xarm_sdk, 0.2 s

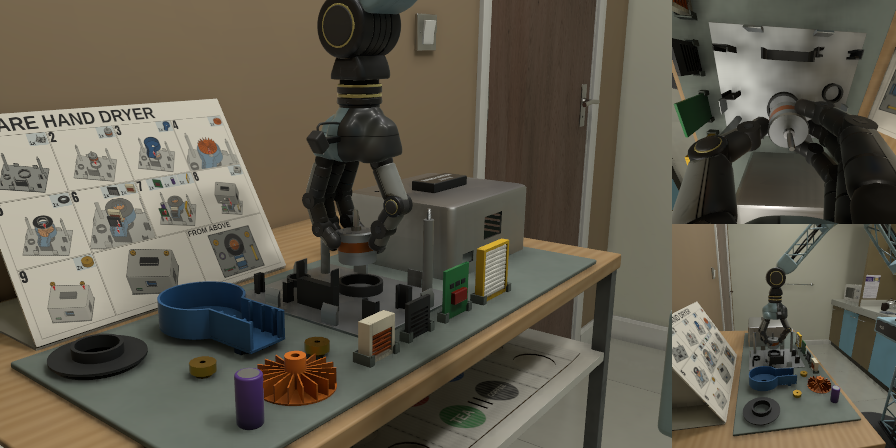R 704 -28 94, 0 0 -100, 99 15 0, 46, tips 0 -30 174, 30 22 176, 0 39 179, -30 22 176. Camera 14 625 339, 73 -64 -24, -66 -75 -1
arm.set_servo_cartesian([704.1, -28.2, 94.1, -180.0, 0.3, 98.4])
arm.set_gripper_position(259)
arm.move_thumb(0.0, -30.2, 174.0)
arm.move_index(30.3, 22.0, 175.5)
arm.move_middle(0.0, 39.5, 178.6)
arm.move_ring(-30.3, 22.3, 175.6)

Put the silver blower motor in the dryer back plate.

arm.set_servo_cartesian([701.1, -29.0, 87.9, -182.1, 0.5, 97.8])
arm.set_gripper_position(175)
arm.move_thumb(0.0, 2.8, 160.1)
arm.move_index(30.3, 9.5, 171.4)
arm.move_middle(0.0, 3.8, 168.5)
arm.move_ring(-30.3, 9.8, 171.4)
